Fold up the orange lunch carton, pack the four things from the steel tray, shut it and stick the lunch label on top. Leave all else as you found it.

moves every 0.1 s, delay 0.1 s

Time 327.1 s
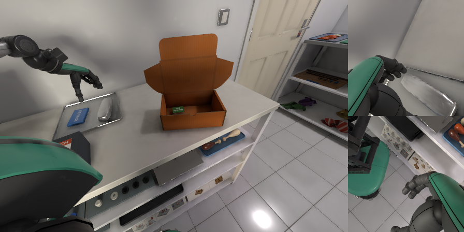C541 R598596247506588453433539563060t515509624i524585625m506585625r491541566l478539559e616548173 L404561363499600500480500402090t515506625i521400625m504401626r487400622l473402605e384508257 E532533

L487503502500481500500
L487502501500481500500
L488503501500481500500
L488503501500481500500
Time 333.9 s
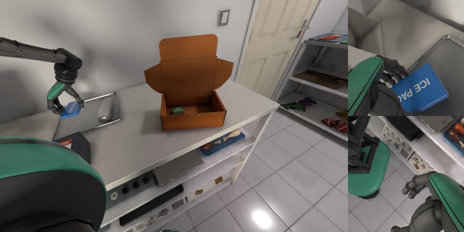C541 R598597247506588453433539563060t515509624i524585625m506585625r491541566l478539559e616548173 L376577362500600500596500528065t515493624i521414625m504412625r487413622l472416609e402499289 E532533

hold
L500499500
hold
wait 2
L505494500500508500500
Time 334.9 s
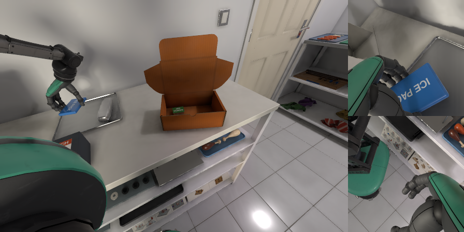C541 R598597247506588453433539563060t515509624i524585625m506585625r491541566l478539559e616548173 L379573362500600500600500510065t515493624i521414625m504412625r487413622l472416609e402496285 E532533

L513490501500519499500
L513491501500519499500e500491484
L514492500501519500500
L516493500501520500500
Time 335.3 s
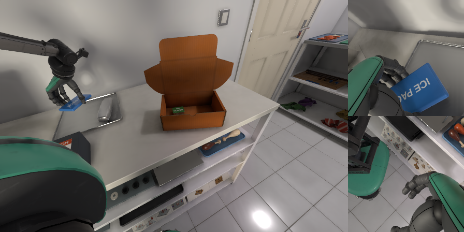C541 R598597247506588453433539563060t515509624i524585625m506585625r491541566l478539559e616548173 L385569363500600499598500478065t515493624i521414625m504412625r487413622l472416609e401490276 E532533

L517495500500520500500e490502485
L517497500500519499500e486508486
L518499501500519499500e489506488
L519500501500519500500
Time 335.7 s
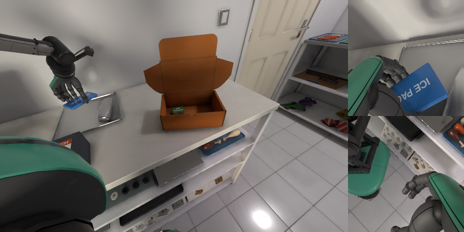C541 R598597247506588453433539563060t515509624i524585625m506585625r491541566l478539559e616548173 L392567363500600500589500454065t515493624i521414625m504412625r487413622l472416609e398492272 E532533

L519499500500519500500
L519498500500519499500
L519499500500519499500
L518500500500519500500
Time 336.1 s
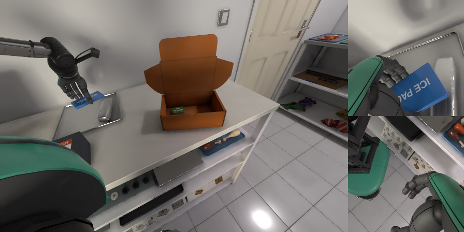C541 R598597247506588453433539563060t515509624i524585625m506585625r491541566l478539559e615548173 L400567363500600500572500431065t515493624i521414625m504412625r487413622l472416609e395493267 E532533

L518500500501519500500
L519499501501519499500
L519499500500520499500
L520499500500520499500
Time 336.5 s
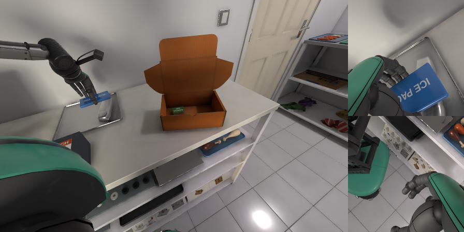C541 R598597247506588453433539563060t515509624i524585625m506585625r491541566l478539559e616548173 L409567363500600500546500411065t515493624i521414625m504412625r487413622l472416609e392495264 E532533

L521499500500519500500
L524499499500519500500
L528499497500519500500
L536499493500517499500
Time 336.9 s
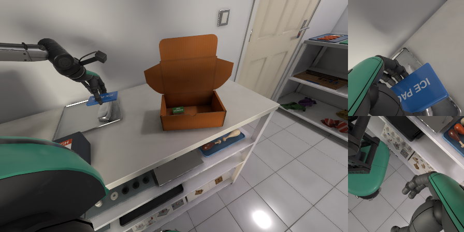C541 R598597247506588453433539563060t515509624i524585625m506585625r491541566l478539559e616548173 L418567363499600500519500402065t515493624i521414625m504412625r487413622l472416609e390498263 E532533

L544499490500515499500
L549500487500513499500e502501508
L551500486500512500500
L552499486500511500500
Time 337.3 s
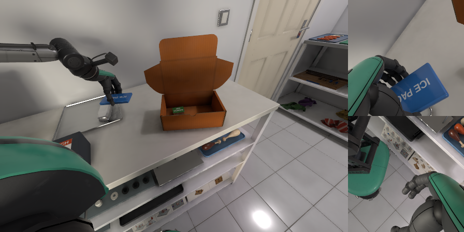C541 R598597247506588453433539563060t515509624i524585625m506585625r491541566l478539559e616548173 L437567359500600500498500400065t515493624i521414625m504412625r487413622l472416609e390499266 E532533

L553499486500509499500
L552500489500507499500
L552500492e509508534
L552500495500500500500e517506540
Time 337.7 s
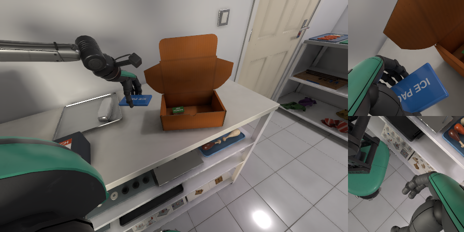C541 R598597247507588453433539563060t515509624i524585625m506585625r491541566l478539559e616548173 L460567354500600500485500401065t515493624i521414625m504412625r487413622l472416609e393502278 E532533

L551499498500497500500e525498540
L551499500500495499500i498517498r501504499l500501500e537484535
L553497501500494499500
L554498500500494499500
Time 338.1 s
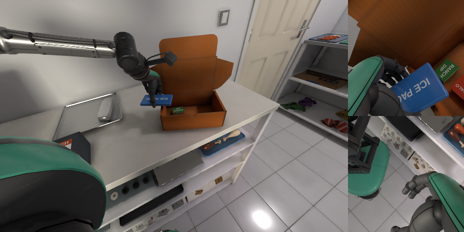C541 R598597247507588453433539563060t515509624i524585625m506585625r491541566l478539559e616548173 L482567353499600500490499400065t515493624i520414625m504412625r488414622l472417609e408496293 E532533

L555498500501495499500e555479523
L555499501501495500500e551493525
L554500501500495500500e547506528
L548511500500495499500e541517528
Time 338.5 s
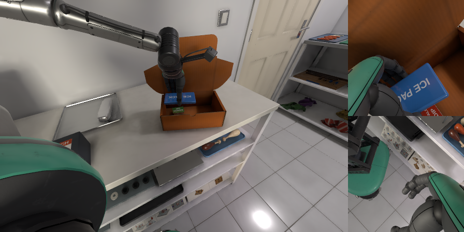C541 R598597247507588453433539563060t515509624i524585625m506585625r491541566l478539559e615548173 L506567353499600500498500400065t515493624i520414625m504412625r488414621l472417609e430492305 E532533

L540523500501496499500e534524527
L524537501e521533526
L509544502e509534521
L500541501500500499500e504526514
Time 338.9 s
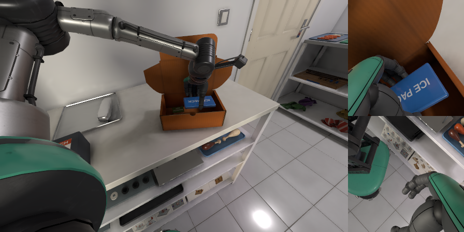C541 R598597247506588453433539563060t515509624i524585625m506585625r491541566l478539559e615548173 L520579353499600500503500400065t515494624i520414625m504412625r488414621l472417609e441505315 E532533

L498531501t500482499i500513499l500499500
L499516500t500493500i500505500m500501500r500501500
Lt500501500i500499500m500499500r500499500
Lt500501500i500499500m500498500r500499500l500499500
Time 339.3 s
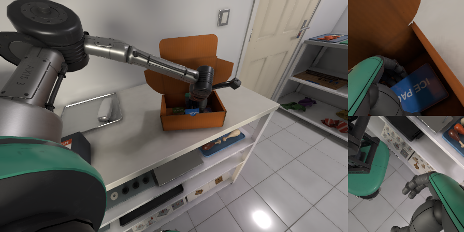C541 R598597247506588453433539563060t515509624i524585625m506585625r491541566l478539559e616548173 L520590354500600500503500400066t515494624i520414625m504412625r488414621l472417609e442509317 E532533

Lt500501500i500498500m500498500r500498500l500498500
Lt500502500i500498500m500497500r500497500l500497500
Lt500505500i500494500m500494500r500494500l500495500
Lm500493500l501493499
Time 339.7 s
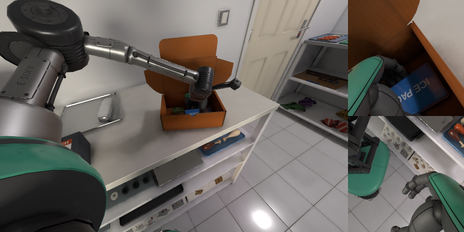C541 R598597247506588453433539563060t515509624i524585625m506585625r491541566l478539559e616548173 L520590354500600500503500400071t515497624i520411625m504410625r488410621l472414609e442509317 E532533

Lt500502500i501497500m500494501
Lm500496501l500495498
hold
hold
L500478500
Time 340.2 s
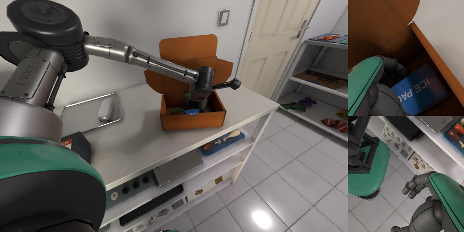C541 R598597247506588453433539563060t515509624i524585625m506585625r491541566l478539559e616548173 L520590354500600500503500400079t515500624i521407625m504404625r488406621l473407608e442509317 E532533

L499456499m500499500
L493447495500502500500m500502500
L483452492500504500500m500503500
L468464488499508500500m500503500
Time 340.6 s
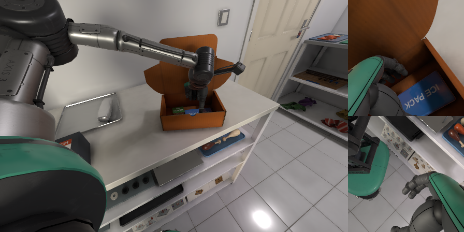C541 R598597247506588453433539563060t515509624i524585625m506585625r491541566l478539559e615548173 L519576353500600500502500400080t515500624i521407625m504404626r488406621l473407608e437504314 E532533

L456478486499510500500
L449488486499512500500e436528481
L448492487500513500500e436540477
L448495488500513500500e442552474
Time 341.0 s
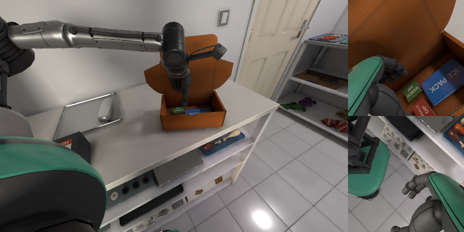C541 R598597247506588453433539563060t515509624i524585625m506585625r491541566l478539559e616548173 L502564348500600500489500401078t515500624i521407625m504406626r488406621l473406608e414508306 E532533

L451497490499512501500e451560473
L460499492499510501500
L471501495500508501500
L485500498
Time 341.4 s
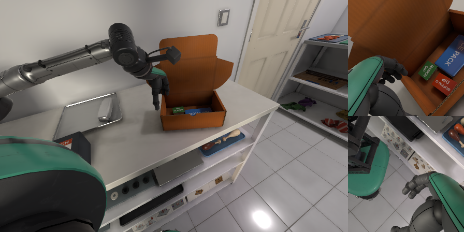C541 R598597247506588453433539563060t515509624i524585625m506585625r491541566l478539559e616548173 L480563343501600500471500404078t515500624i521407625m504406626r488406621l473406608e392536293 E532533

L495500499
hold
hold
L500500500
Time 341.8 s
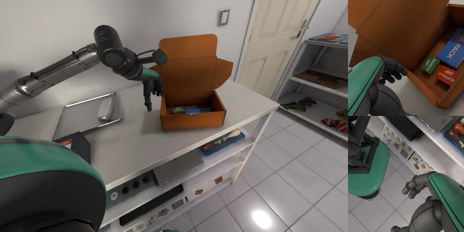C541 R598597247506588453433539563060t515509624i524585625m506585625r491541566l478539559e615548173 L477563343500600500468500405078t515500624i521407625m504406626r488406621l473406608e391537293 E532533

hold
hold
L499500501
hold
hold
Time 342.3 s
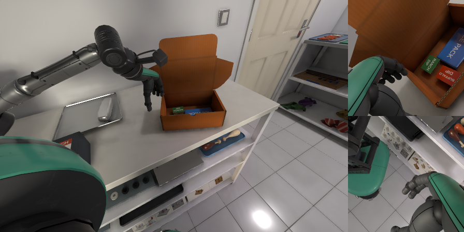C541 R598597247506588453433539563060t515509624i524585625m506585625r491541566l478539559e616548173 L477563343500600500469500405078t515500624i521407625m504406626r488406621l473406608e391538293 E532533

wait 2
L501500499500501500500
L503500498499503501500
L504500497499504502500
L505499497500506502500
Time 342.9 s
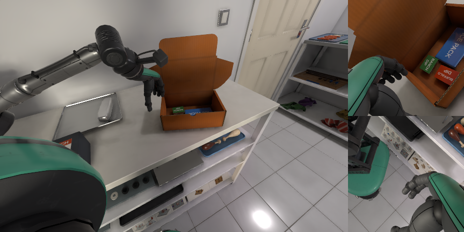C541 R598597247506588453433539563060t515509624i524585625m506585625r491541566l478539559e616548173 L478563342499600499466499406078t515500624i521407625m504406626r488406621l473406608e391537293 E532533

L505500495500507503500
L505500494499509504500
L505500494499510504500
Re501500500 L504499495499510504500e502488501
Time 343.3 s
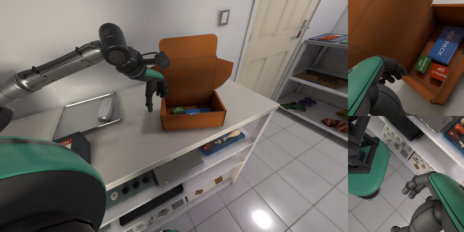C541 R598597247506588453433539563060t515509624i524585625m506585625r491541566l478539559e616548173 L480563340493600499456496410078t515500624i521407625m504406626r488406621l473406608e392534294 E532533

L502499495500511505500e502484498
L500498495500511506500e500482497
L497499495499511506500e501482496
L494499497499510506500e497485493
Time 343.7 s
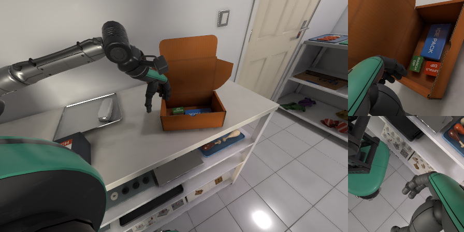C541 R598597247506588453433539563060t515509624i524585625m506585625r491541566l478539559e616548173 L480563338485599500443491418078t515500624i521407625m504406626r488406621l473406608e393528294 E532533

L491497499499509505500e497484491
L488498499499508505500e495484488
L484497499499507504500e494486485
L482496500499506503500e492488482
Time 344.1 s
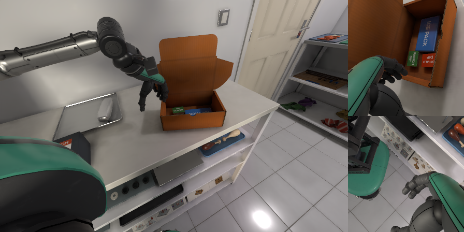C541 R598597247506588453433539563060t515509624i524585625m506585625r491541566l478539559e616548173 L475562338477597501433485427078t515500624i521407625m504406626r488406621l473406608e391521290 E532533

L480496501499505501500e491489479
L478496501499503500500e490492477
L477496501499502499500e490496477
L477497500498502498500e490500477
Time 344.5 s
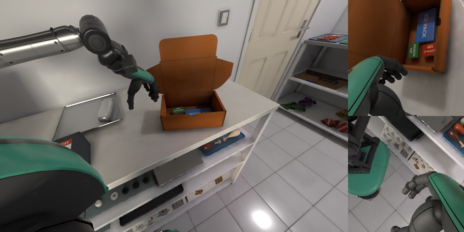C541 R598597247506588453433539563060t515509624i524585625m506585625r491541566l478539559e616548173 L467561338476597501429484431078t515500624i521407625m504406626r488406621l473406608e388517281 E532533

L478497500498501496500e490502477
L480497500499501495500e490505477
L481498499500501494500e491508478
L483499499499500493500e492510480
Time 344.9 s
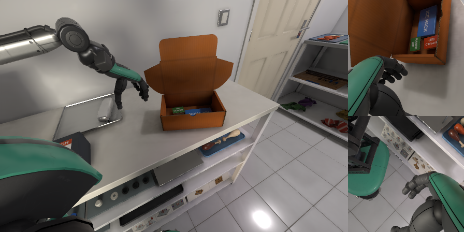C541 R598597247506588453433539563060t515509624i524585625m506585625r491541566l478539559e616548173 L457560338484599500427488433078t515500624i521407625m504406626r488406621l473406608e382519269 E532533

L486499499499500493500e493510482
L488501499500500494500e494511484
L490501499500500494500e495511486
L492500499500500494500e496509488
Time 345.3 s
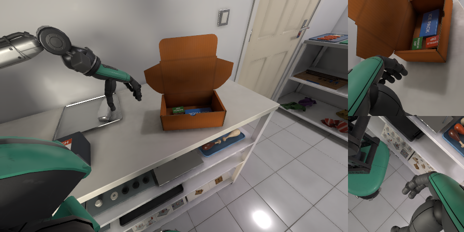C541 R598597247506588453433539563060t515509624i524585625m506585625r491541566l478539559e616548173 L452560337494600500426495433078t515500624i521407625m504406626r488406621l473406608e380523261 E532533

L494500499500501495500e497508491
L496500499500500497500e498506494
L497500500500500498500e499505497
L499500500
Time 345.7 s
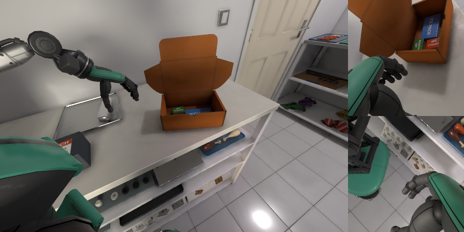C541 R598597247506588453433539563060t515509624i524585625m506585625r491541566l478539559e616548173 L450560337500600500425500434078t515500624i521407625m504406626r488406621l473406608e379526258 E532533

hold
hold
L485503511500505500500t500498500i500502500r500501500l499500500
L469507523500510500500t500492501i500505501m500502500l499500500
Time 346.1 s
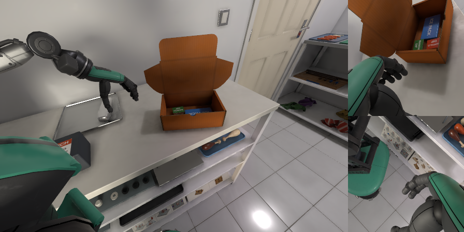C541 R598597247506588453433539563060t515509624i524585625m506585625r491541566l478539559e616548173 L449560337500600500424500434078t515500624i521407625m504406626r488406621l472406608e379526258 E532533

L462509529500511500500t500498500i500502500m500501499l500499500
L462509529501511500500t500501500i500499500m500501500
L463509528501512500500
L463508527500512500500i500499500
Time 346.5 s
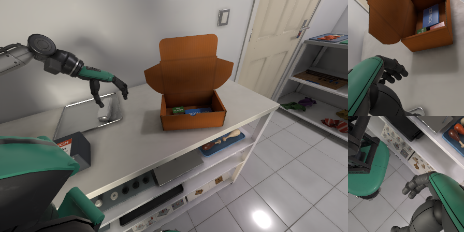C541 R598597247506588453433539563060t515509624i524585625m506585625r491541566l478539559e616548173 L431564351500600500413500450075t515497625i521408625m504408625r488407621l472406607e380529264 E532533

L463508527500511500500
L463508528501511500500
L464508527501511501500
L467508525500511501500
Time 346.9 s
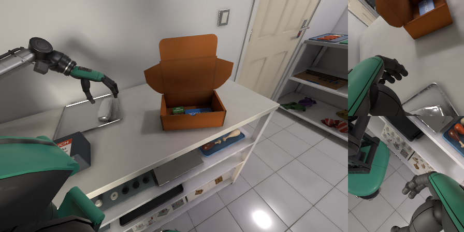C541 R598597247506588453433539563060t515509624i524585625m506585625r491541566l478539559e616548173 L416568362501600500406501465075t515498625i521408625m504408626r488407621l472406607e382532276 E532533

L473506521500509501500
L480504516501506501500
L489502508501503501500
hold
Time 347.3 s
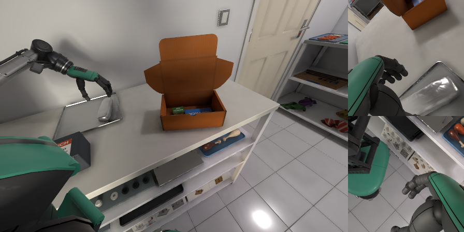C541 R598597247506588453433539563060t515509624i524585625m506585625r491541566l478539559e616548173 L407570369501600500403501475075t515498625i521408625m504408626r488407621l472406607e386534284 E532533

hold
hold
L500516502500501500500
L500532504500502500500
